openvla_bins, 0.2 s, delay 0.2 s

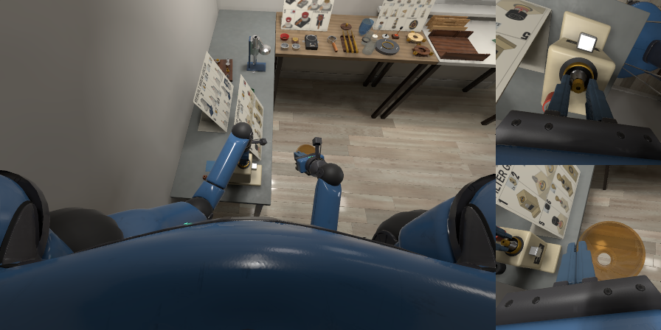R 212 -41 766, -19 -32 93, 97 -24 11, 4. L -21 -27 868, 0 42 91, 1 91 -42, 27. Base. Camera 988, 0 -42 -91

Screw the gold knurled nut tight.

128 128 128 128 128 128 11 128 129 128 128 117 105 73 128 128 128
